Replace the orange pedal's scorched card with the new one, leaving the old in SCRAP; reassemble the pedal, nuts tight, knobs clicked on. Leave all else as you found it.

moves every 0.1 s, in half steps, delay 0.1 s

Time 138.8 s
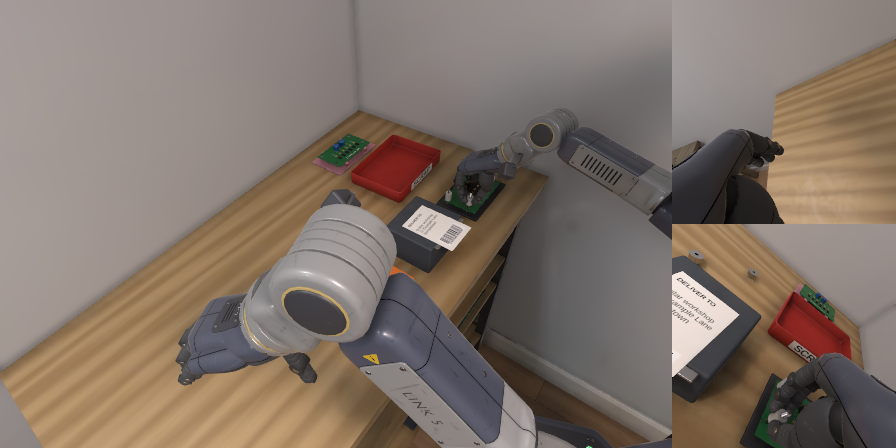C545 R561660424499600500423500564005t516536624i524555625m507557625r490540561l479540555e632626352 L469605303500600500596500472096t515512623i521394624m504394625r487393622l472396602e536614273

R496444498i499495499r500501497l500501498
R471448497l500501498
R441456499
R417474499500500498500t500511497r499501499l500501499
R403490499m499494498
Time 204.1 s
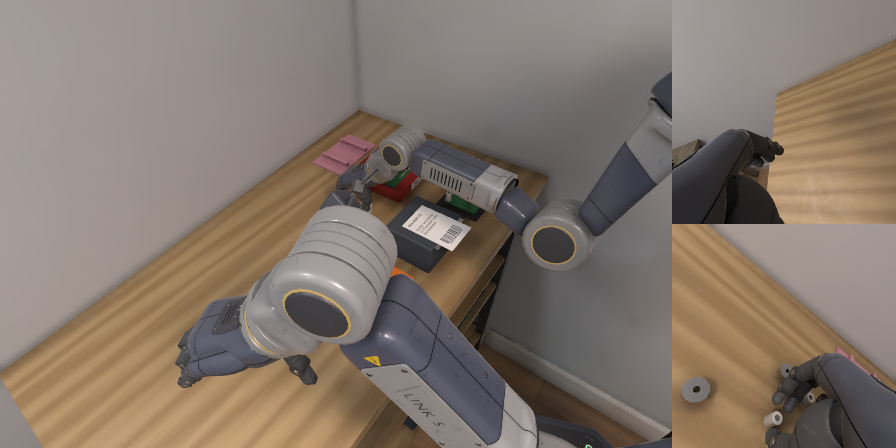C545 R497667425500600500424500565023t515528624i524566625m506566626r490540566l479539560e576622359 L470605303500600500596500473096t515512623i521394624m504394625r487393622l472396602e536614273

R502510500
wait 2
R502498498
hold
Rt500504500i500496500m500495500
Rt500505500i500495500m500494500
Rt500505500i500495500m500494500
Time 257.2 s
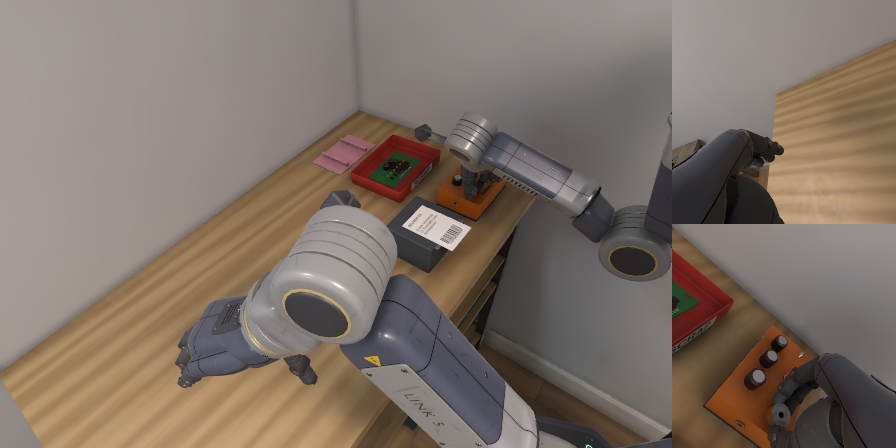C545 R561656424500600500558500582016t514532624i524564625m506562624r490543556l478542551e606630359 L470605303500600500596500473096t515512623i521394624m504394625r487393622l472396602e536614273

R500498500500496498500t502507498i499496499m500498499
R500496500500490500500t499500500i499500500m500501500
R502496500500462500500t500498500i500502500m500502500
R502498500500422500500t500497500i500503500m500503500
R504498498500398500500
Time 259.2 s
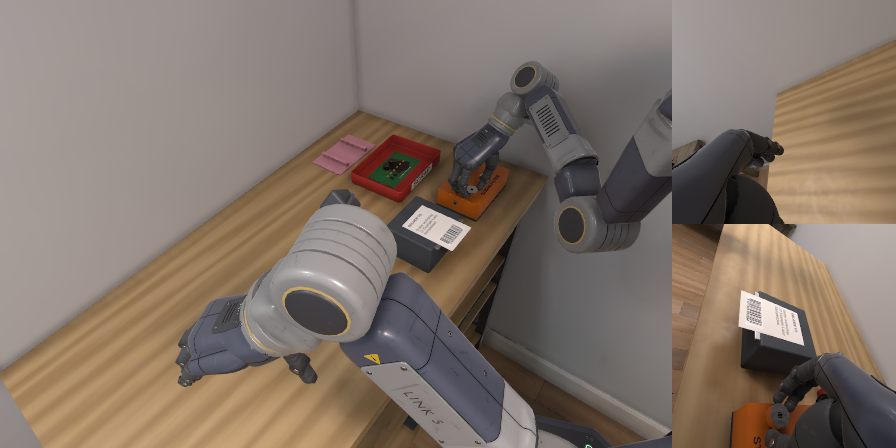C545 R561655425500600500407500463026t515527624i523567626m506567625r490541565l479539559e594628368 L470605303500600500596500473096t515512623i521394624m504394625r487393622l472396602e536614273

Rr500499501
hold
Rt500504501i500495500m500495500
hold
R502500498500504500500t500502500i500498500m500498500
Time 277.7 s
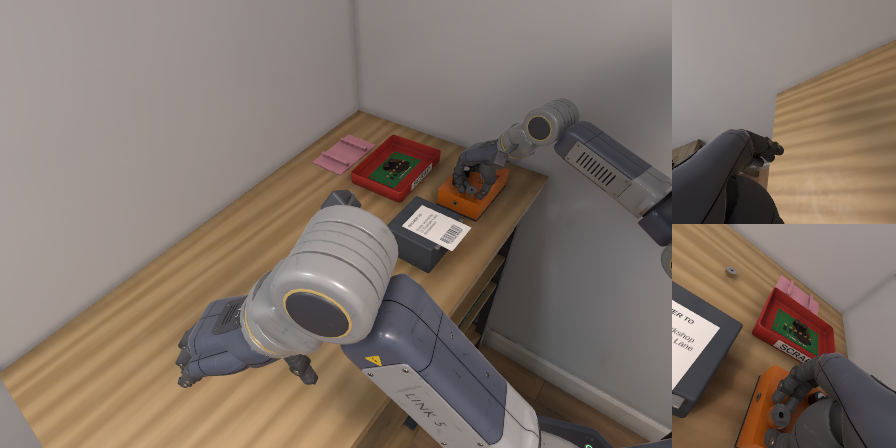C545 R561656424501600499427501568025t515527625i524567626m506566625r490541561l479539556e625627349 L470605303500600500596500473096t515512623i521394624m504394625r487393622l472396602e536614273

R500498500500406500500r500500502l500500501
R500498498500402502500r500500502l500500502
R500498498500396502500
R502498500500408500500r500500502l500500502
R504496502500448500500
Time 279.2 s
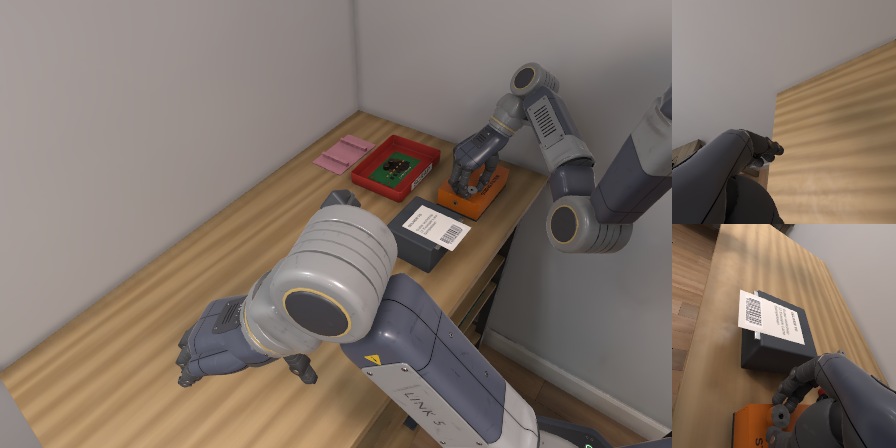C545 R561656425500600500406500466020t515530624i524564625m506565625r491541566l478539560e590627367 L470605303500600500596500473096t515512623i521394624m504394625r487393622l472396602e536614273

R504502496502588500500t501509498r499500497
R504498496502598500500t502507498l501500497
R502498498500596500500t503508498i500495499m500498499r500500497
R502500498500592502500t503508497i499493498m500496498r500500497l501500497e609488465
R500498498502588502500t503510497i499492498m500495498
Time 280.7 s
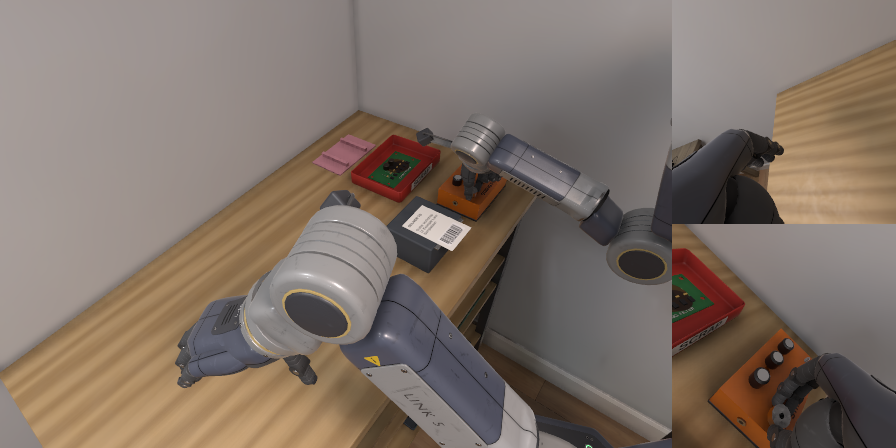C545 R560656424500600500554500584016t514532624i524563625m506563624r490542556l478541551e607630358 L469605303500600500596500473096t515512623i521394624m504394625r487393622l472396602e536614273

hold
R502498500
R502498500498498500500t501508498i499495499m500497499
R502498500500492500500t499500500i500501500m500501500
R502498500500466502500t500499500i500501500m500502500
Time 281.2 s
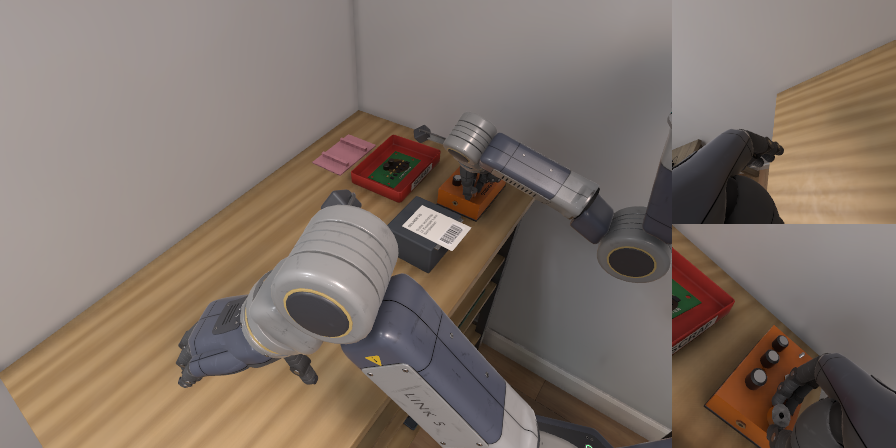C545 R560656424500600500557500582017t515532624i524564625m506563624r490542556l478541551e605630358 L470605303500600500596500473096t515512623i521394624m504394625r487393622l472396602e536614273

R502500498500426502500t500498500i500503500m500503500
R504500498500398500500
R504500498500390500500
R504498498500394502500e563484473
R502498500500404502500t500499500r500499504l500500502
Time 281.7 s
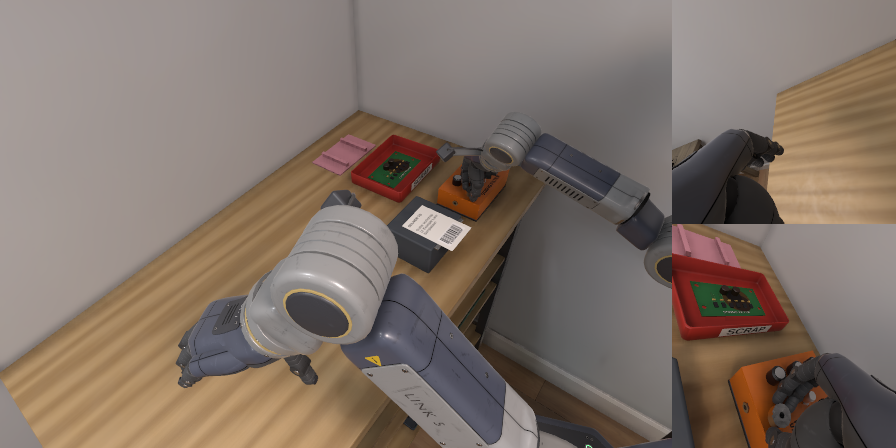C545 R560656424501600499491501600023t515529624i524567625m506566625r490542556l478541551e622628351 L470605303500600500596500473096t515512623i521394624m504394625r487393622l472396602e536614273

R502498500500410502500l500500503
R502498502500414502500r500499504
R502500502500414500500t500499500m500501501
R502500500500412500500t500499500r500500502l500500501
R502500498500410500500m501502501
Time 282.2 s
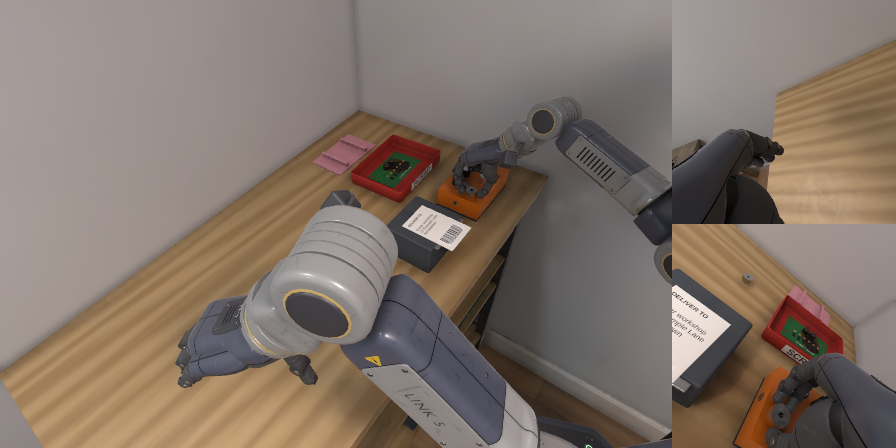C545 R561656425501600499419501559024t515528624i524567625m506566625r490541561l478541554e622628350 L470605303500600500596500473096t515512623i521394624m504394625r487393622l472396602e536614273

R500500498500406502500t500499500r500500502l500500502
R500500498500400502500r500500502l501498503
R502496500500400500500l501498503
R502494502500436500500r500500502l501499503
R504496500500476500500l500500502
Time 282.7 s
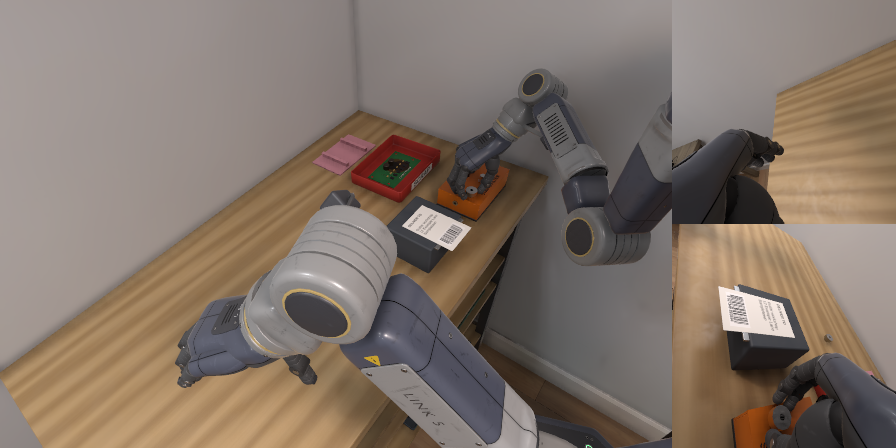C545 R560656425500600500404500473026t515527624i524567625m507567626r490541564l479539557e592628364 L469605303500600500596500473096t515512623i521394624m504394625r487393622l472396602e536614273

Rr500500502
hold
hold
R500500500
R500500500t500504501i500495500m500495500
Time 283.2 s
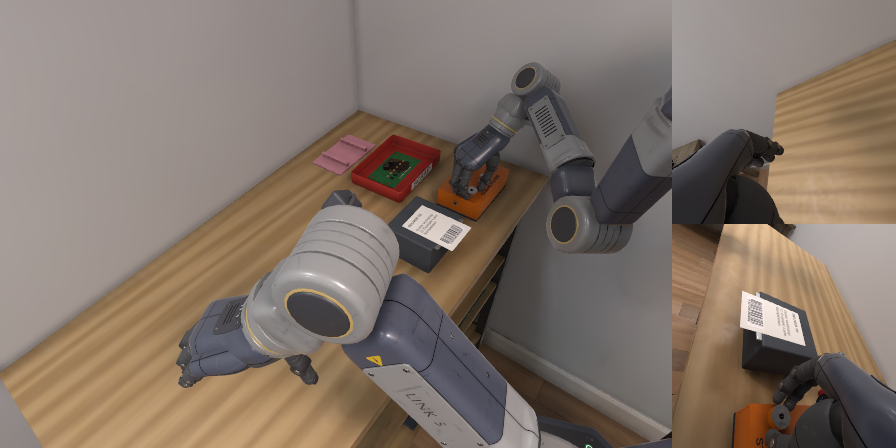C545 R561655425500600500407499463026t515527624i524567625m507567626r490541566l478539559e590627367 L470605303500600500596500473096t515512623i521394624m504394625r487393622l472396602e536614273

R502500498500502500500
R502500498500506500500t500501500i500499500m500499500
R502498498500510500500t501505498i500498499m499497498r500500499
R502500498500534498500t501511496i499495498m499495497r500500497l500500498
R502502498502574498500t502515496i499493498m499492497l501500497
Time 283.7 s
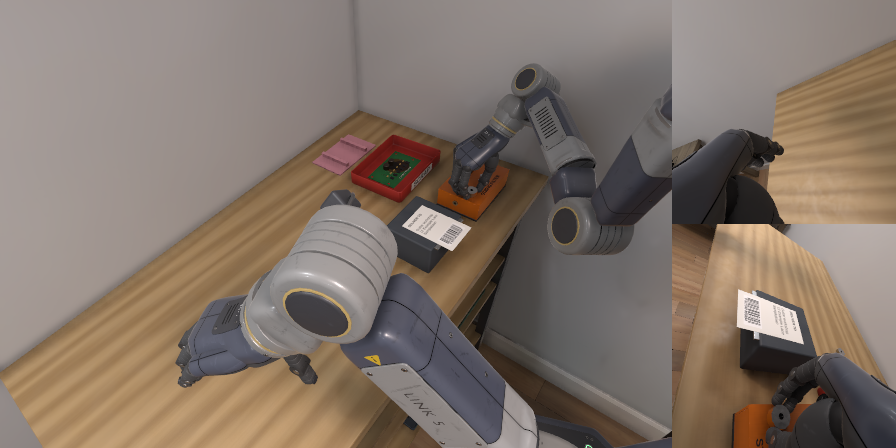C545 R561656425500600499405500467020t515529624i524564625m506565625r490541566l478539559e590627366 L470605303500600500596500473096t515512623i521394624m504394625r487393622l472396602e536614273

R504500498502598500500t502515496i499493498r500500497
R504498498502598500500i499493498r499500497l501501498
R502498498500592500500i498492498m500493498l500500498
R502498498500588502500r500500497l500500498
R502500498502586502500l500500498
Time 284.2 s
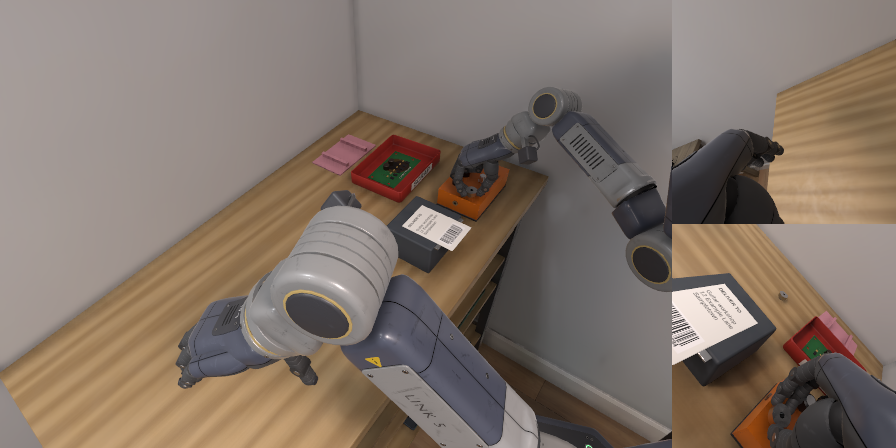C545 R561656425501600499411502545016t514532624i524563625m505563625r490541561l479540555e618629351 L470605303500600500596500473096t515512623i521394624m504394625r487393622l472396602e536614273

R500500498502586500500t502512496r500501497l500501498
R500500498500588500500t501511497i499493498m501494498l500501498
R500498498500590500500t501510497r500501498l500501498
R502500498500598500500t501509497m500495498r500501498
R500500500500608500500i499494498l500501499
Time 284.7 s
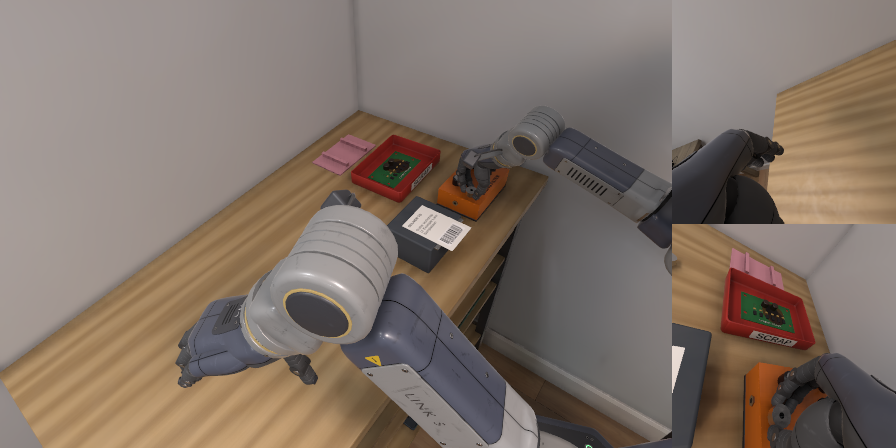C545 R561656424500600499473501596017t514532624i524563625m506563625r490541557l478541552e626627351 L470605303500600500596500473096t515512623i521394624m504394625r487393622l472396602e536614273

R500498500500612500500t502508498r499501499
R502498498500604498500t502511497
R502498498500564498500t503514496i498493498m500494497
R502498498500522500500
hold
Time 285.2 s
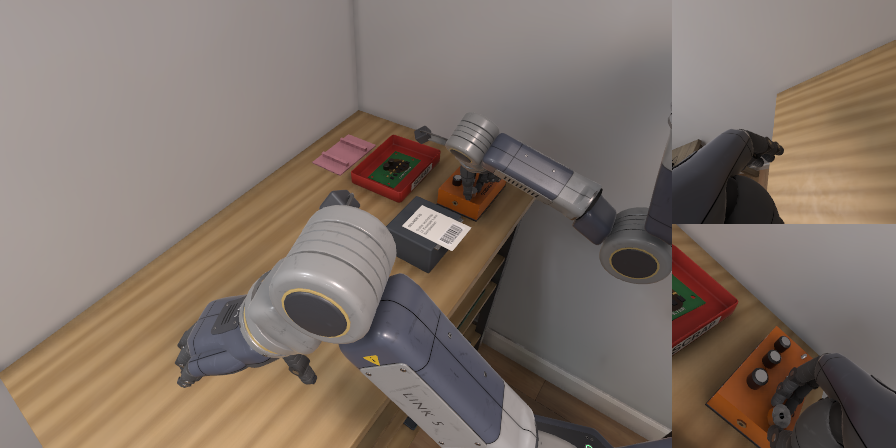C545 R560656425500600500557500582016t514531624i524562625m506563625r489542556l478542551e605630358 L469605303500600500596500473096t515512623i521394624m504394625r487393622l472396602e536614273

Ri499492498m500493498
hold
hold
R502498498500494500500t501507498i499496499m500497499
R502498498500482500500t500501500i499500500m500500499
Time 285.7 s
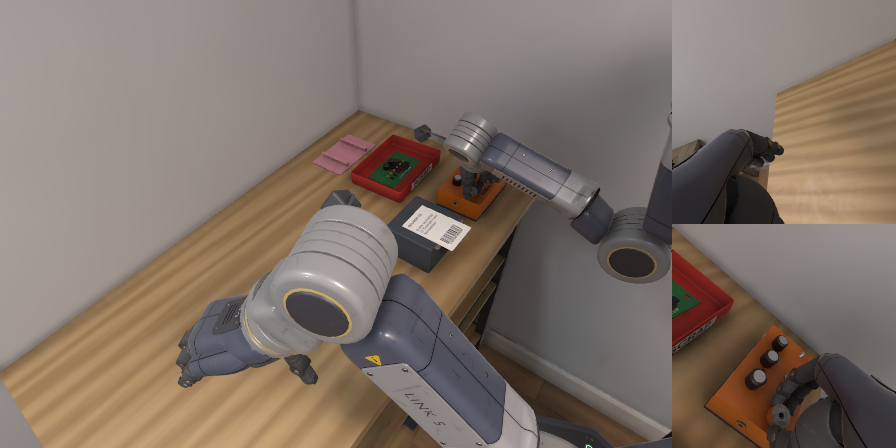C545 R560656424500600500558500581016t515531624i524562625m506562625r489543556l478542551e605630358 L470605303500600500596500473096t515512623i521394624m504394625r487393622l472396602e536614273

R502498498500446500500t500499500i500502500m500502500
R502500500500410500500t499497500i500503500m500503500
R504500498500392500500
R504498498500390502500
R502498500500398502500t500499500i500501500r500499501l500499501e554486480
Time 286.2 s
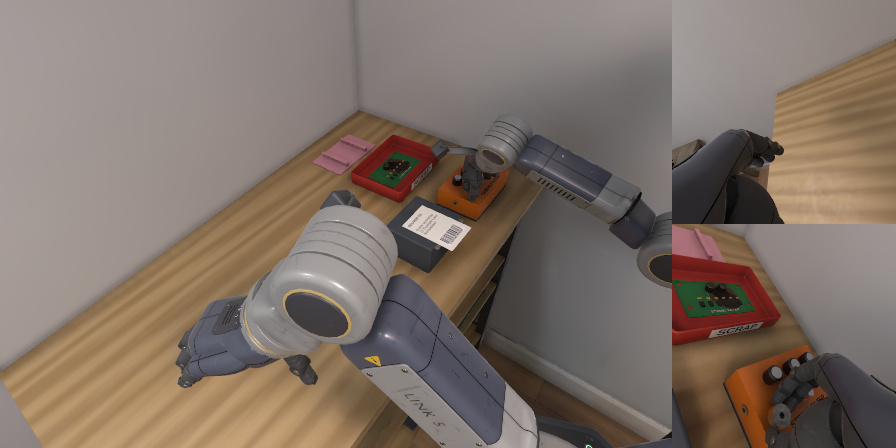C545 R561656424501600499502501600023t515528624i524566626m506566625r489543556l478542551e620628353 L470605303500600500596500473096t515512623i521394624m504394625r487393622l472396602e536614273

R502498500500408502500
R502498500500412502500r500500501
R502498502500414502500
R500500500500414500500m500501500
R500500500500412500500m500502500
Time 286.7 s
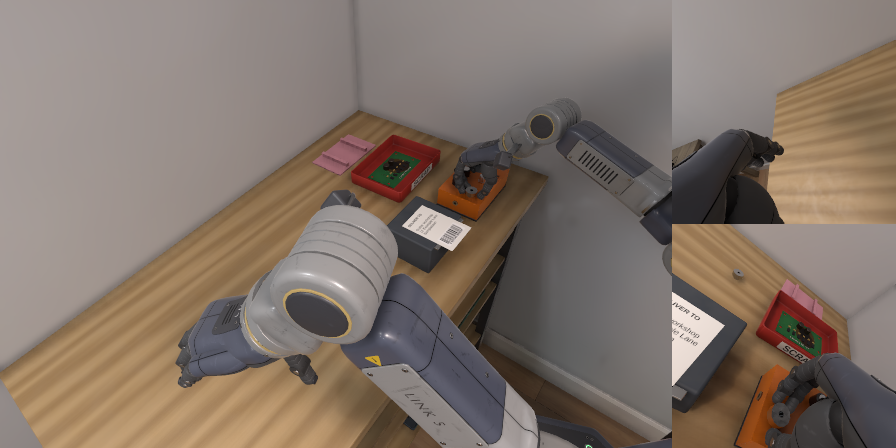C545 R561656424500600499424501565024t515528624i524567626m506565625r490542557l478541552e625627350 L470605303500600500596500473096t515512623i521394624m504394625r487393622l472396602e536614273

R502500500500410500500r500500502l501500502
R502500498500404502500l501499503
R500498498500394502500t500499500l501499504
R500496500500414500500r500500502l501499504
R504496502500458498500l501499504
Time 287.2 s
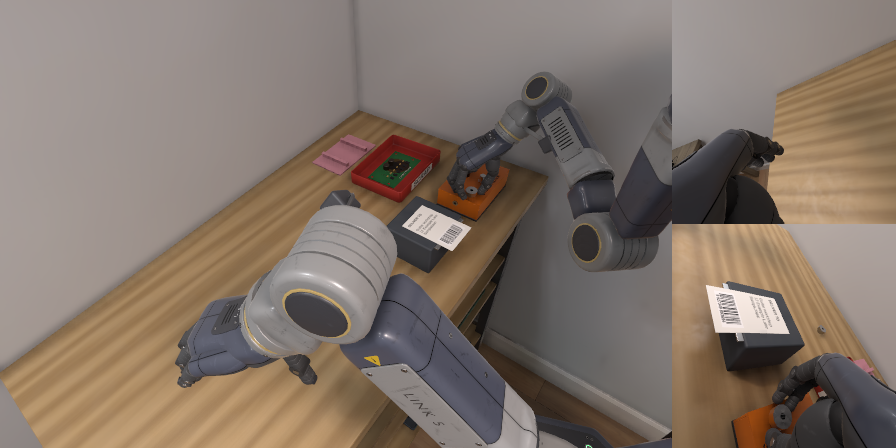C545 R560656424499600500402499481025t515527624i524567626m506567625r490542559l478540555e593628362 L469605303500600500596500473096t515512623i521394624m504394625r487393622l472396602e536614273

Rr500500502
Rm501500500r500500502
R502498498500500500500r500500502l500500501
Rr500500502
Rr500500502
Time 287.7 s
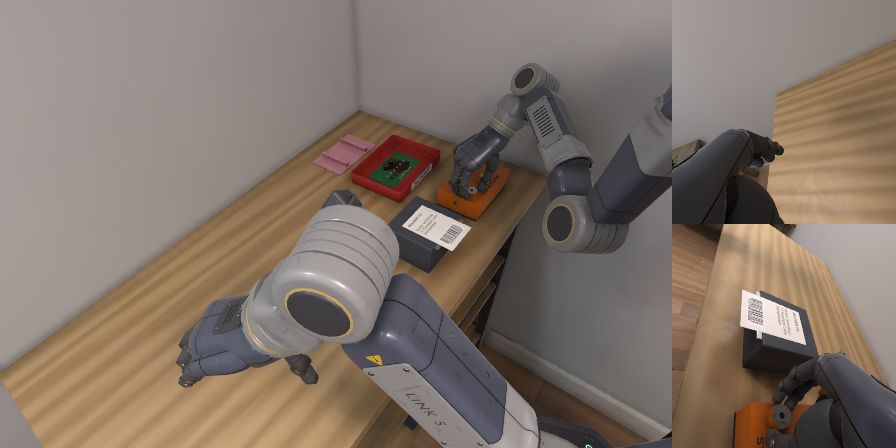C545 R561656425500600499407500463026t515527624i524567626m506567625r490542563l479539559e588626367 L470605303500600500596500473096t515512623i521394624m504394625r487393622l472396602e536614273

Rt500504501i500495500m500496501r500498503
R502498498
R502498498500506500500t500501500i500499500m500499500r500499501
R502498498500510500500t501505498i499497499m500498498r500500499
R502500498500534500500t501510497i499495498m499495498r500500497l501500497
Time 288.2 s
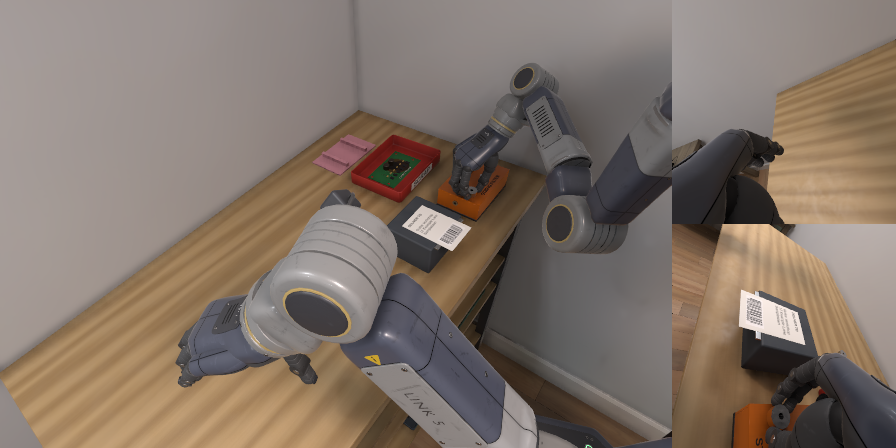C545 R561656425500600499407500464020t515529625i524564626m507565626r490540566l478539559e588627367 L470605303500600500596500473096t515512623i521394624m504394625r487393622l472396602e536614273

R502502496502572498500t501512497i499493498m499494498
R504500496502594498500t502515496i499492498m499493498r500500497
R504498500502594500500t503515495r500500497l501500498
R504498500500590502500t503515495i498492497m500493497l501501498
R502498498500588502500t503513496i498491497r500500497l500500498
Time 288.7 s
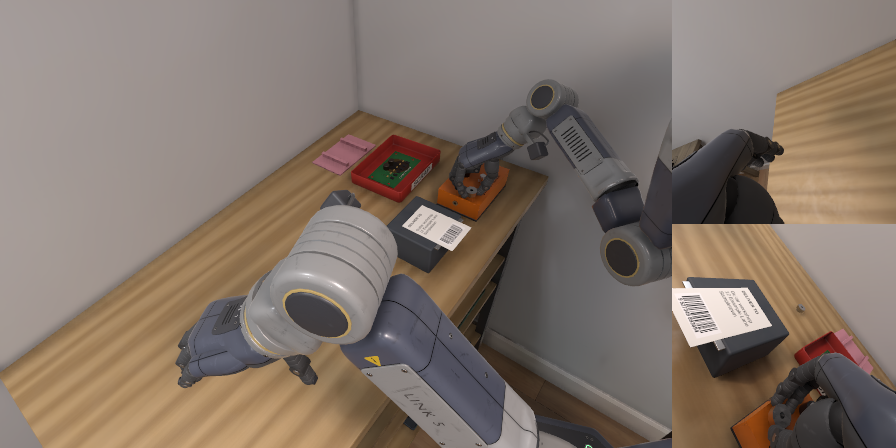C545 R561656425502600500402502519016t514532624i524563625m506563625r490540563l479539556e611629353 L470605303500600500596500473096t515512623i521394624m504394625r487393622l472396602e536614273

R500500498502586502500t502512497l500500498
R500500498502586500500t502513496r500501497l500500498
R500498496500588500500
R500498498500592500500t502512496i498492498m500495498r500501498l500501498
R500498500502600500500r500501498
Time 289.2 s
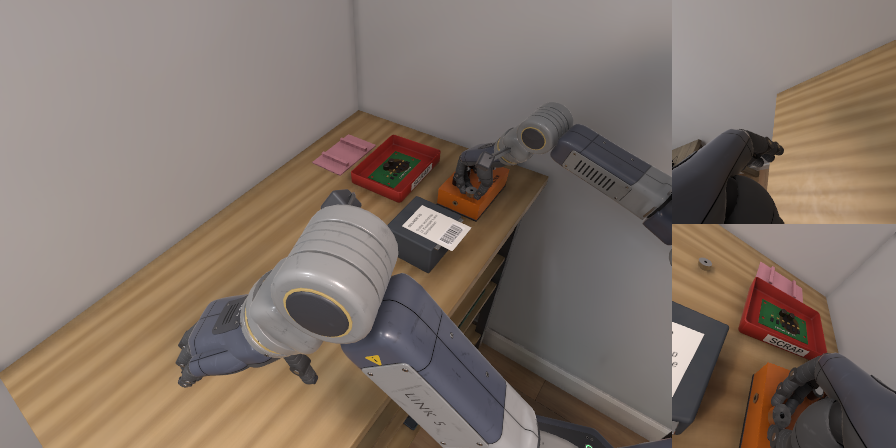C545 R561656424501600499454501589016t514532624i524563625m506563625r490540558l479540553e628626351 L470605303500600500596500473096t515512623i521394624m504394625r487393622l472396602e536614273

R502500500502606500500l500501499
R502498500500610500500r500501499l500501499
R502498500500606500500
R502498498500570498500
R502498498r499502499
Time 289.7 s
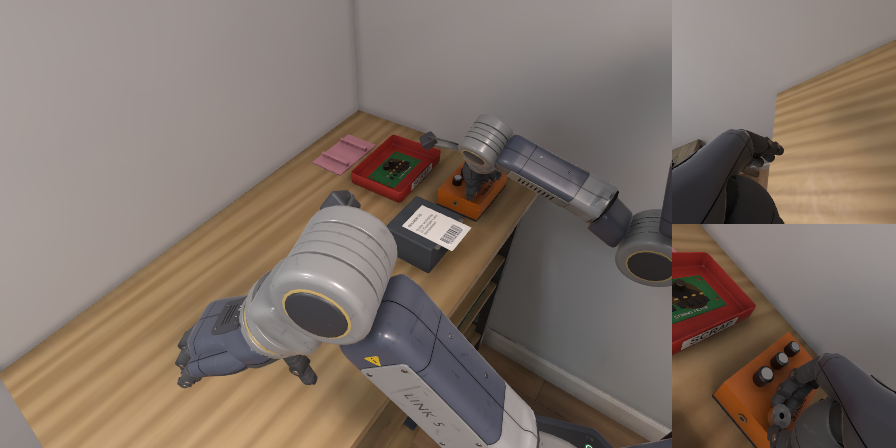C545 R560656425499600500548500588016t514531624i524562625m506563625r490542556l478541551e608630357 L469605303500600500596500473096t515512623i521394624m504394625r487393622l472396602e536614273

R502498498500504500500
hold
hold
R502498500498494500500t502510498i499493498m500496499
R502498500498482500500t501504499i500497499m500498499
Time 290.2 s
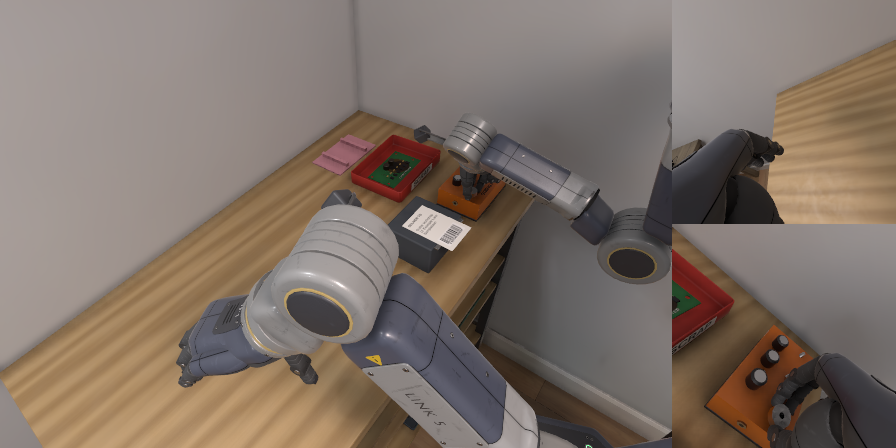C545 R560656424500600500558500581016t514532624i524563625m506563625r490543555l478542551e605630357 L470605303500600500596500473096t515512623i521394624m504394625r487393622l472396602e536614273

R504498498500446500500t500499500i500501500m500501500
R504500498500408502500t500498500i500502500m500502500
R504500498500392502500t500497500i500503500m500503500
R502498498500390502500
R502500498500394500500e561484487
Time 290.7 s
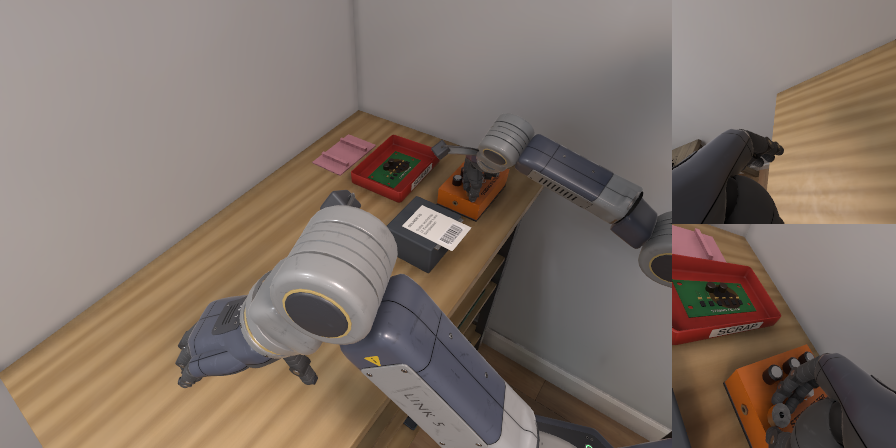C545 R561656424500600499501501600022t515529624i524565626m505565625r490543555l478542551e621628353 L470605303500600500596500473096t515512623i521394624m504394625r487393622l472396602e536614273

R502500500500398502500i499500500e554484512
R500498500500402502500e539490526
R500496502500408502500
R500498502500420502500e468512518
R500498500500442502500
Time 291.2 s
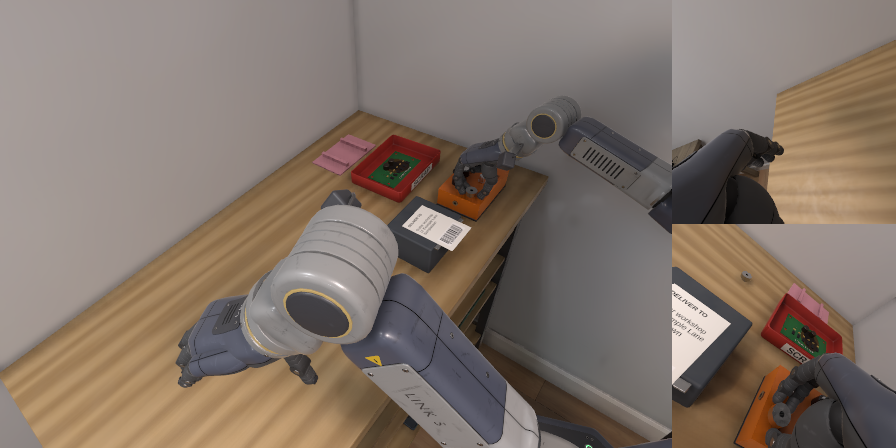C545 R561656425501600499420501560024t515528624i523567626m505565625r490543555l478542551e631626355 L470605303500600500596500473096t515512623i521394624m504394625r487393622l472396602e536614273

R500498498500458502500i500501500
R502500498500464500500r500499502l500499501
R504500496500466500500t500499500m501501500r500498506l501498505e476504517
R504500496500468500500r500498504l501499504
R506500499500468500500r501497504l501499506
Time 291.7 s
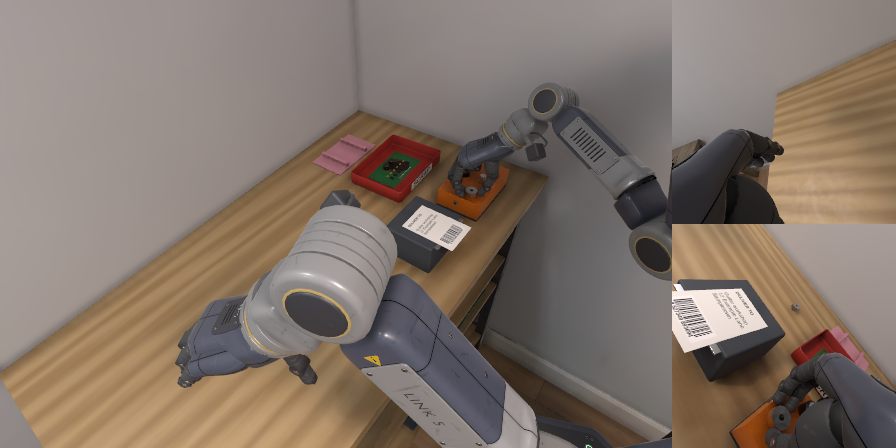C545 R560656424500600499402500520025t515527624i523568626m506566625r490542558l478540552e620629358 L469605303500600500596500473096t515512623i521394624m504394625r487393622l472396602e536614273

R504500500500446500500r500498504
R502500500500416500500l500499504
R500496504500428502500r500500502l500500502
R500496502500468502500r500500502
Rr500501501
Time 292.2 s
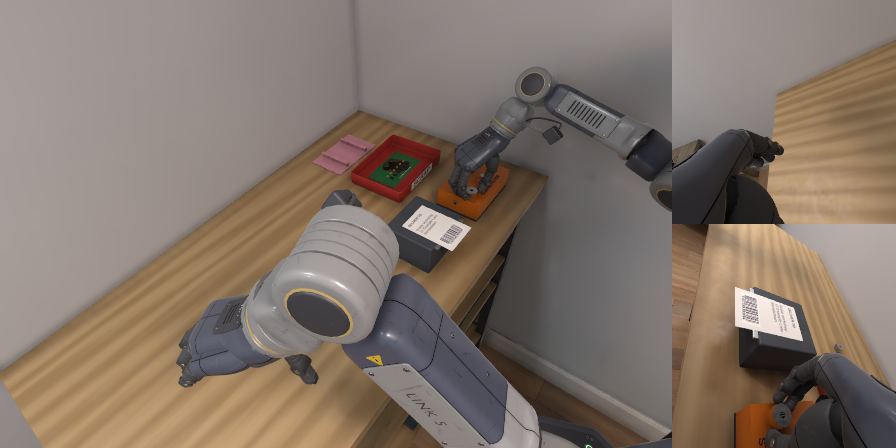C545 R561656425501600500406500466026t515527624i523568626m506567625r490539564l478539559e635620383 L470605303500600500596500473096t515512623i521394624m504394625r487393622l472396602e536614273

R501498494r500501501
R502498496500500500500r500501501
hold
Rt500504501i500495500m500496501
hold
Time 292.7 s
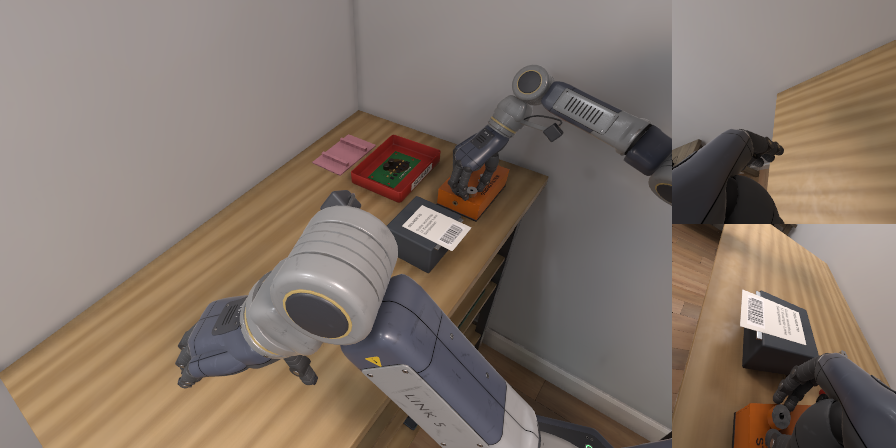C545 R561656425500600500407500463026t515527624i523568626m506567625r490540566l478539560e635619384 L470605303500600500596500473096t515512623i521394624m504394625r487393622l472396602e536614273

R502498498500502500500t500502500i500498500m500499500
R502498498500508500500t501504499i500497499m500499499
R502500498500520500500t500502499m500497499e491516471
R504500496500548500500t500503499i500497499m500498499
R504500496500574500500t501508498i499494499m500497499r500500499l501500499
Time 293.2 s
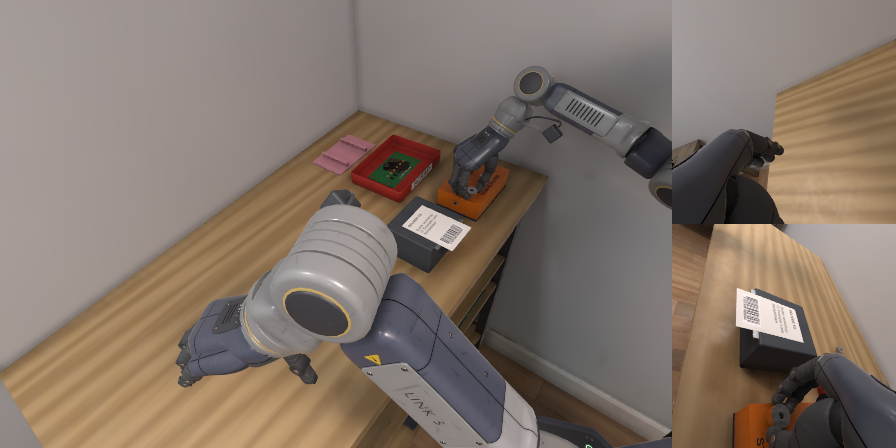C545 R561656425500600499405500470019t515530624i524564626m506564625r490540566l478539560e635621381 L470605303500600500596500473096t515512623i521394624m504394625r487393622l472396602e536614273

R502498496502574500500t502515496i499492498m500494498r500500497l501500497e426538384
R502498498502556500500t503517495i498491497m500492497e433524411
R500498500502544498500t504516495r500500497l501500497e483504454
R502496502500542498500t504512497i499493498m499494498r500500497e536490484
R504498500500542500500t503510498i499495499m499497499l500500498
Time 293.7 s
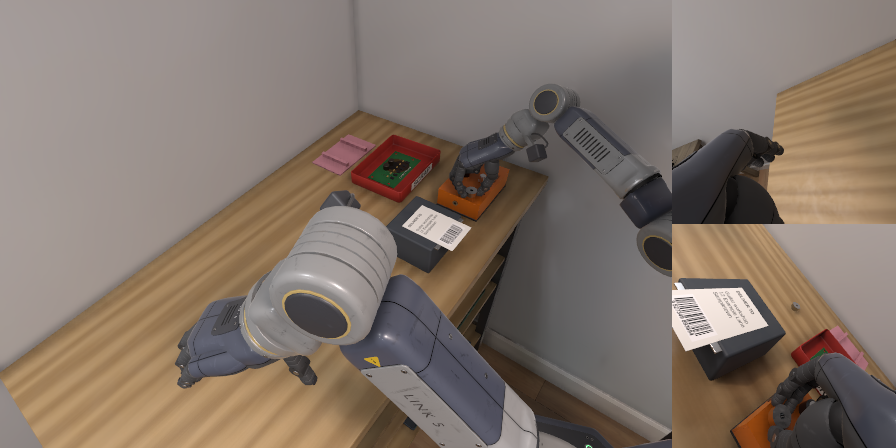C545 R561656425500600500404500527017t514531624i524563625m507563625r490540563l479539557e623628357 L469605303500600500596500473096t515512623i521394624m504394625r487393622l472396602e536614273

R504498498500548500500t502508498i499495499r500500497l500500498
R502500496500568500500t501507498i499495499m500498499l500500498
R502500496500586500500t500505499i499496499m500499500r500501498l500501498
R502500496500592500500t500504499l500501499
R502500498500594500500r499502500
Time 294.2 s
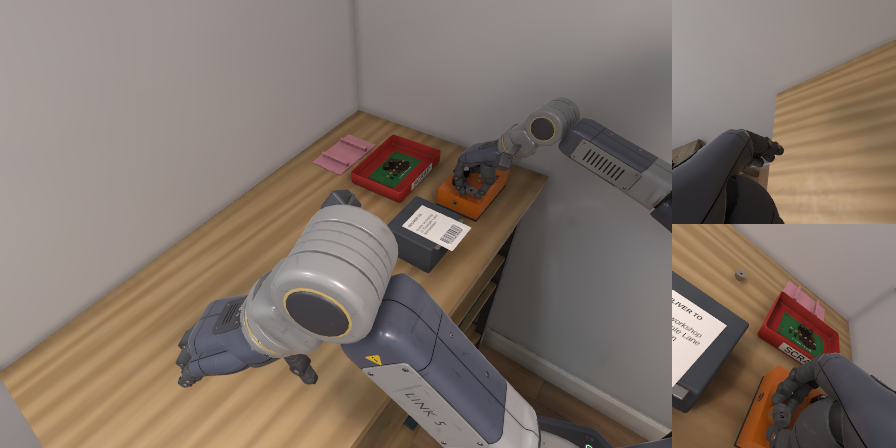C545 R561656424500600500434501575018t515531624i524564626m506564625r490540559l479540553e633625354 L470605303500600500596500473096t515512623i521394624m504394625r487393622l472396602e536614273

R502500500500600500500t502504499m500497499
R502500500500606498500l500500501
R502498500500610498500
R500498500500610500500
R500498500502582500500
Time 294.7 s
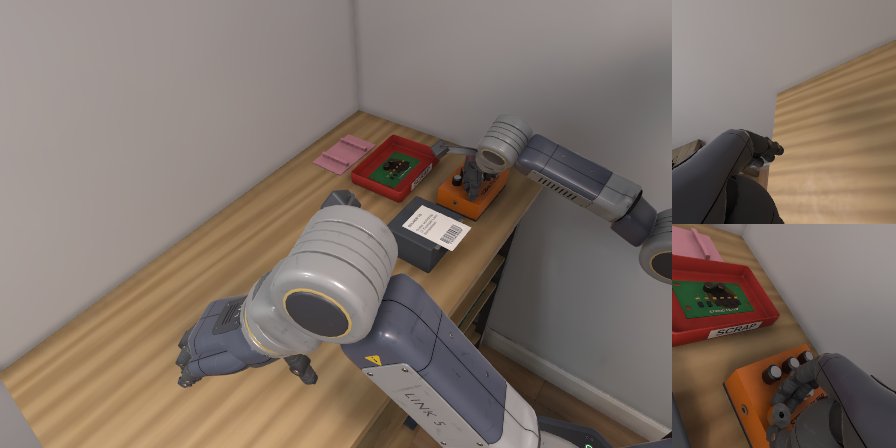C545 R560656424500600499524501597018t515531624i524564626m506563625r490542559l478540554e616629355 L470605303500600500596500473096t515512623i521394624m504394625r487393622l472396602e536614273

R502498500500538498500t501506498
hold
R504498498500500500500
R502498498i499495499
Rt502508499l500500499
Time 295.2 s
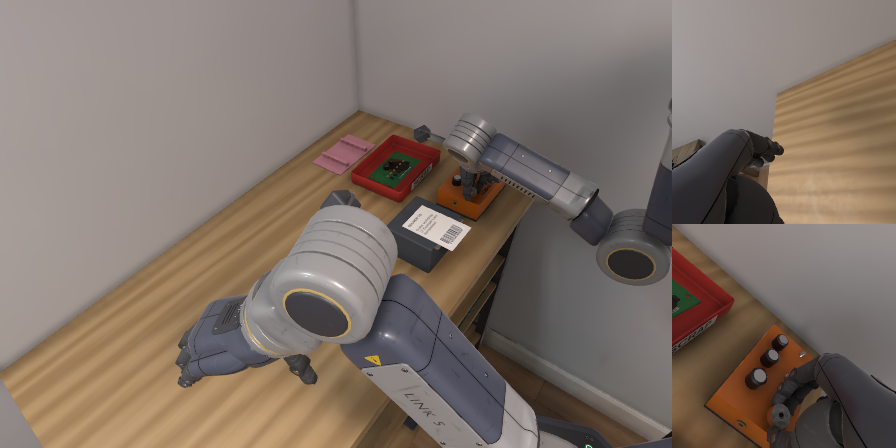C545 R560656424500600500558500581018t514531624i524564626m506563625r490542559l478540554e604629357 L470605303500600500596500473096t515512623i521394624m504394625r487393622l472396602e536614273

R502498500500496500500t501504499i500497499m500499499l500500499
R502496500500490500500t500499500i500501500m500501500l500500501
R502496500500462500500t500498500i500502500m500502500l500500501
R504498500500422502500t500497500i500503500m500503500
R504500498498396502500i500503500m500503500
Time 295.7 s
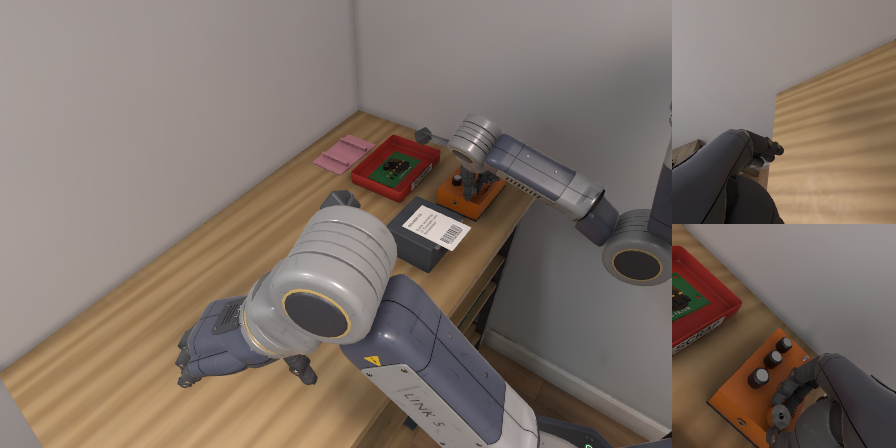C545 R560656425501600500546500589021t514529624i524565626m506564625r490542559l478540554e608629356 L469605303500600500596500473096t515512623i521394624m504394625r487393622l472396602e536614273

R504498498498390500500e602484492
R504498498500390502500r500499503l501500502
R502500498500392502500r500499504e578478515
R502500500500396502500r500499504e569478538
R500498502500398502500i500499499r500499503l500500502
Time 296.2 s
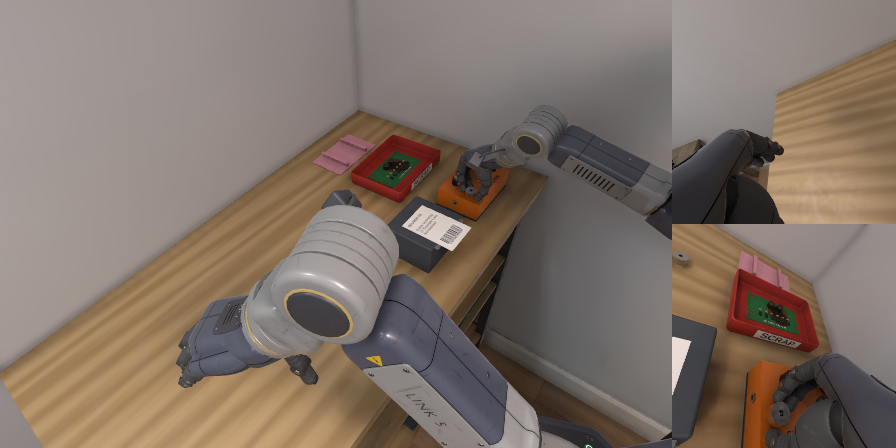C545 R561656424501600499450502587026t514527624i524569626m506567625r490541562l478540555e633625355 L470605303500600500596500473096t515512623i521394624m504394625r487393622l472396602e536614273

R500498500500398504500e531482563
R502500500500394502500m501502501
R502498500500390502500t501499500m501501500l501500501
R500496500498388502500
R500496500498406502500
